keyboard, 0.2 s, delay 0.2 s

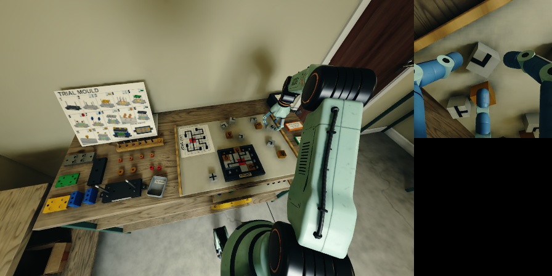R 387 623 564, 0 100 -1, -71 -1 -71, 54, tips 0 -35 146, 31 18 147, -31 17 146. Base. Camera 682, 0 80 59, 100 0 0

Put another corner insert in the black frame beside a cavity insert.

> a1 f6 x2 thumb 0 2 0 index -3 -2 0 middle 2 -1 0
